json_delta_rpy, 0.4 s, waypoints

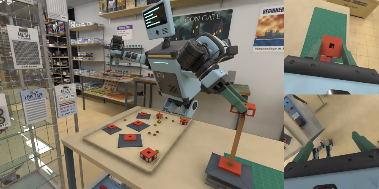R 438 -278 314, 17 0 -98, 0 -100 -1, 110. L 518 720 264, -24 73 -64, 95 31 0, 53. Base. Camera 976 865 386, -58 -78 -25, -81 59 3

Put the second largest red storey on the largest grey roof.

{"right": {"position": {"x": 0.2, "y": 0.0, "z": 0.2}}, "left": {"position": {"x": -0.6, "y": -0.7, "z": -123.5}, "rotation": {"roll": 0.1, "pitch": -0.1, "yaw": -0.1}, "grip": 0.39}, "base": {"forward": 0.0, "left": -0.1, "turn_left": 0.0}}
